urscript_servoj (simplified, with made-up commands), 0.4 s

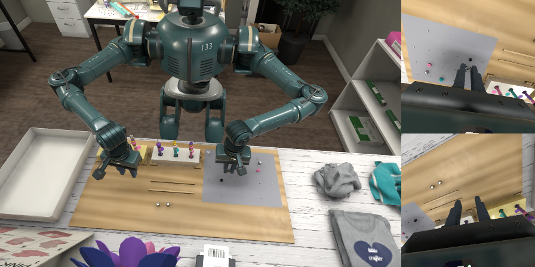R joints 87 35 -86 86 -91 94 60, 514 -175 958, -4 0 -100, -16 -99 1, 32. L joints 83 42 -86 103 -95 90 60, 460 172 935, 1 0 -100, 0 -100 0, 14. Torso joints 393. Base. Camera 886 74 1647, -64 -2 -77, -6 100 3
right: servoj([1.5153, 0.6167, -1.4954, 1.4940, -1.5901, 1.6358, 1.0393])
right: rq_move(182)
left: servoj([1.4569, 0.7380, -1.5025, 1.7893, -1.6596, 1.5764, 1.0485])
left: rq_move(224)
set_torso([0.393])
set_base([0.000, 0.000, 0.0000])

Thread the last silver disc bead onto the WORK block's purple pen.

right: servoj([1.4918, 0.6227, -1.5073, 1.3993, -1.6388, 1.5822, 0.9375])
left: servoj([1.4928, 0.4897, -1.4725, 1.8312, -1.6173, 1.6391, 1.3379])
left: rq_move(231)
